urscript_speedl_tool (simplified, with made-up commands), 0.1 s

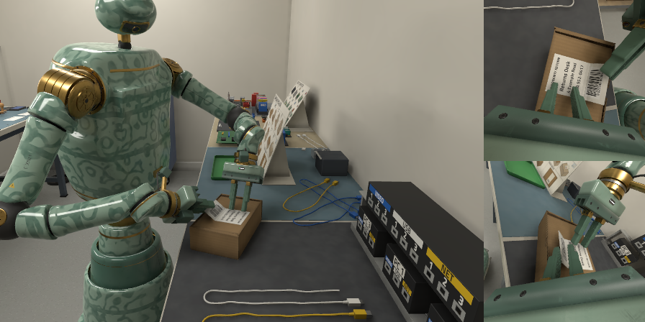R -88 440 853, 65 38 66, 66 -71 -24, 14. L -4 453 882, -14 88 -45, -95 1 32, 26. Base. Camera 1340, 1 34 94, 100 -2 0

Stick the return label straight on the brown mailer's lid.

right: speedl(in_tool([-0.116, 0.035, -0.158, 0.00, 0.00, 0.00]), a=5)
right: rq_move(222)
left: speedl(in_tool([0.000, 0.000, 0.000, 0.00, 0.00, 0.00]), a=5)
left: rq_move(195)
set_base([0.000, 0.000, 0.00])
